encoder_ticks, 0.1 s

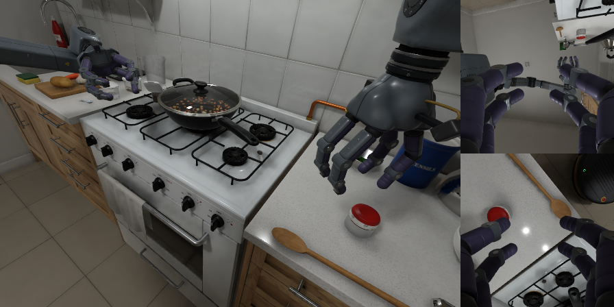R joints 116 63 -109 90 -78 95 68, 607 -319 1108, 0 1 -100, -74 68 1, 71, tips 22 -48 176, 22 42 176, -22 42 176, -22 -42 176. L joints 95 77 -112 85 -13 92 -22, 541 282 1134, -24 -94 -25, 96 -26 8, 52, tips 22 41 176, 22 -30 176, -22 -30 176, -22 30 176. Torso joints 647. Camera 224 -290 1352, 69 43 -58, 57 -82 8
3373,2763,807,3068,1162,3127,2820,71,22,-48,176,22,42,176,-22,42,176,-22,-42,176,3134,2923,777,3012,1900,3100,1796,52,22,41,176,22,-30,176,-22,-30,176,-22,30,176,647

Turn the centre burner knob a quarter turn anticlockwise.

3378,2757,786,3052,1158,3112,2721,80,22,-49,176,22,50,176,-22,50,176,-22,-50,176,3083,2968,747,3064,2003,3085,1868,34,22,28,176,22,-24,176,-22,-24,176,-22,24,176,648
